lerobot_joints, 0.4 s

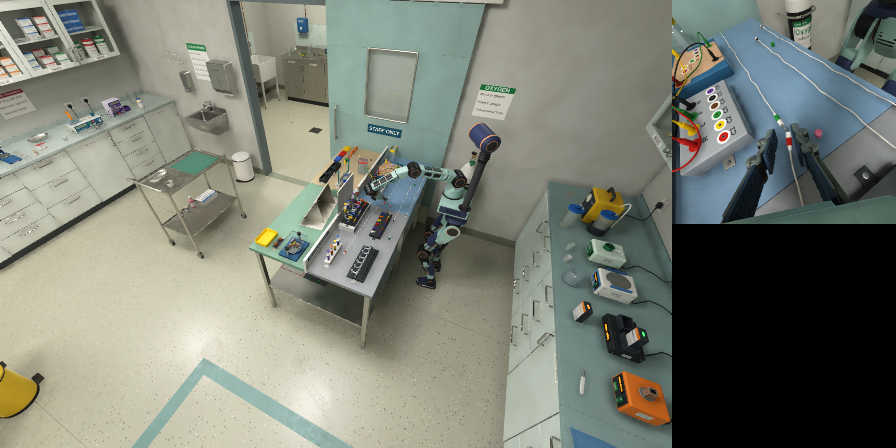R joints -30 69 -2 55 -26 94 -33, 533 129 915, -27 -67 -69, -93 37 -1, 26. Torso joints 400. Base. Camera 48 2000 2427, 32 -65 -69, -90 -43 -2
{"j1.pos": -29.7, "j2.pos": 68.8, "j3.pos": -2.2, "j4.pos": 54.7, "j5.pos": -25.8, "j6.pos": 94.2, "j7.pos": -32.8, "grip.pos": 19, "t1.pos": 399.9, "forward.pos": 0.0, "left.pos": 0.0, "turn_left.pos": 0.0}

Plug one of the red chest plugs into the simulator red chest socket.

{"j1.pos": -29.7, "j2.pos": 72.1, "j3.pos": -2.1, "j4.pos": 53.5, "j5.pos": -25.6, "j6.pos": 92.4, "j7.pos": -31.7, "grip.pos": 14, "t1.pos": 399.9, "forward.pos": 0.0, "left.pos": -0.2, "turn_left.pos": 0.0}
